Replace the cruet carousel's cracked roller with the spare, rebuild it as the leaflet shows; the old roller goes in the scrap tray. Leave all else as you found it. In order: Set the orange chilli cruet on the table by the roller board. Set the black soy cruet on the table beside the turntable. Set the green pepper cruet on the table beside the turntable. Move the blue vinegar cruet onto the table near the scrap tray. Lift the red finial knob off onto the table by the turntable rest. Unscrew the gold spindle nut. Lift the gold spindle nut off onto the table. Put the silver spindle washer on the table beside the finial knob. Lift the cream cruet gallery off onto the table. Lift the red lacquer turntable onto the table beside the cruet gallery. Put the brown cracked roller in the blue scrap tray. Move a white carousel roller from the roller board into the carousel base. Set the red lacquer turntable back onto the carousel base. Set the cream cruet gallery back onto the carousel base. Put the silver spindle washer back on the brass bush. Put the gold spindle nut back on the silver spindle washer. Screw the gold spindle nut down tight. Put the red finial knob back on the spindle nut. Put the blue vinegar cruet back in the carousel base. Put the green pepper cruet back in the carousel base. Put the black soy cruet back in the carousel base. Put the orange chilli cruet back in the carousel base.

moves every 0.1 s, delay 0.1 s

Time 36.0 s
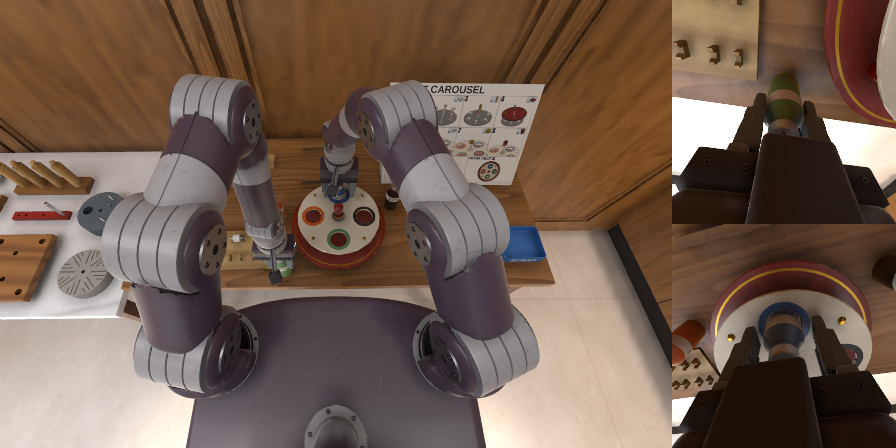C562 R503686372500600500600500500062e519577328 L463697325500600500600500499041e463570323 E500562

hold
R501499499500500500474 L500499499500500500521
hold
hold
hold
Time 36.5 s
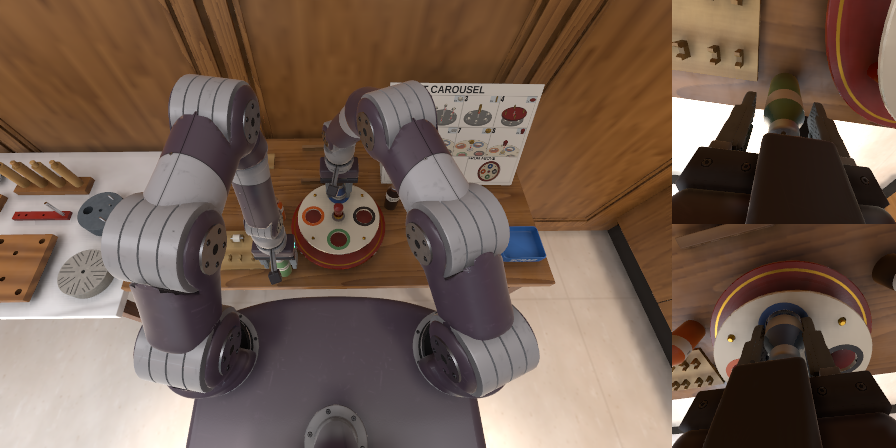C562 R503686372500600500600500500041e520577328 L463697325500600500600500499062e463570323 E500562

R500487499500500500494 L501489499
R500465499 L501469499
R501449499 L500455499
R502445498 L500452498
R513452499 L506456504500500500483
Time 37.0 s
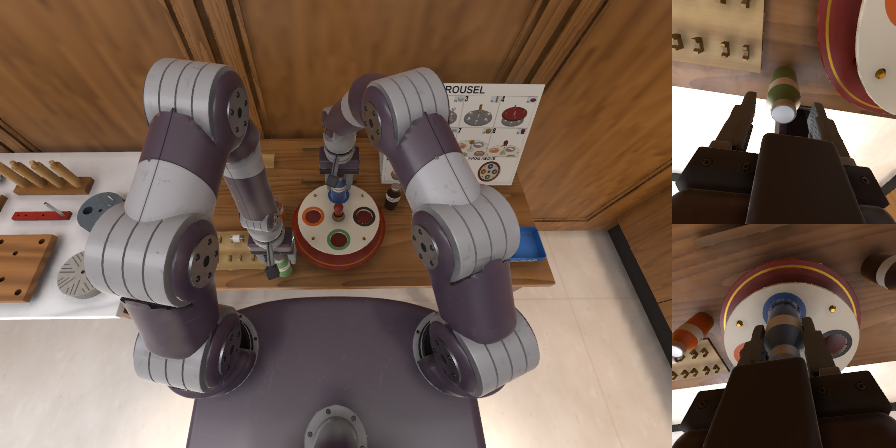C562 R503668372500600500600500500041e522565322 L463680325500600501600500499062e461554312 E500562

R531467501 L517463513
R545483503 L527474521
R552495504 L534486527
R554503503 L537496529
R554506502 L537500529
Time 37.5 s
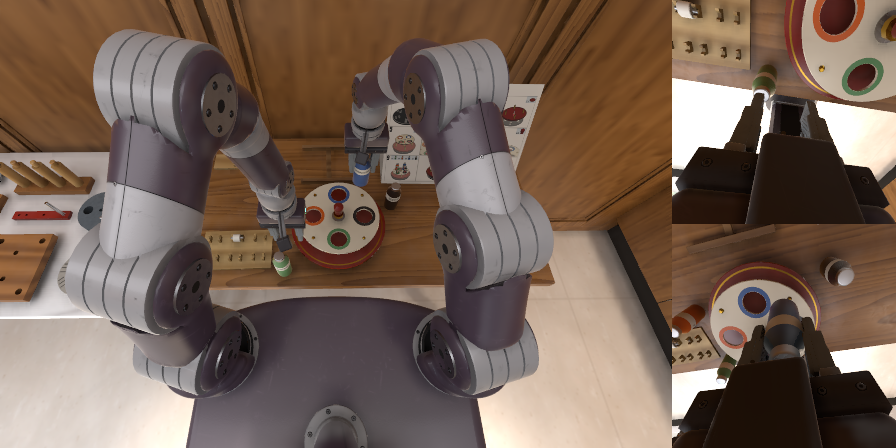C562 R523659373499600500600501500041e535558321 L475669335500600500600500499045e468549307 E500562

R552507501 L537502528
R552506501 L537503528
R553507502 L537503529
R554507502 L538503530
R554507502 L529502523
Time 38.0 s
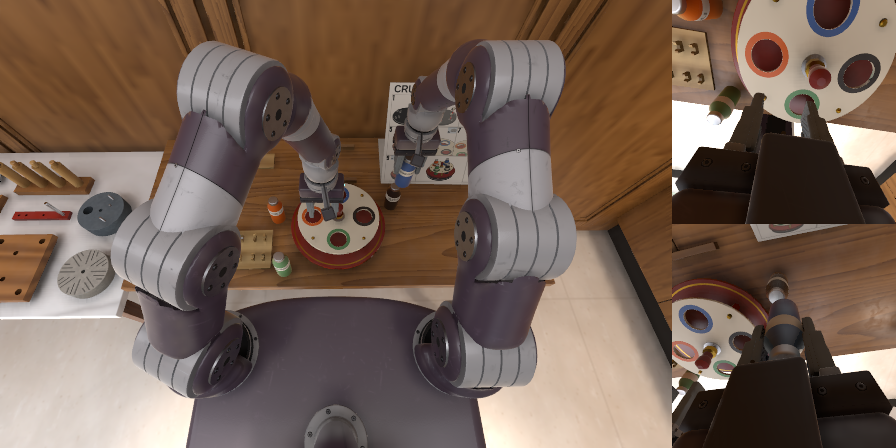C562 R552664374499600500600501500041e551560323 L496670351500600500600500499045e479558315 E500562

R553507502 L514501510
R552507501
R552506501
R552506501
R553507502
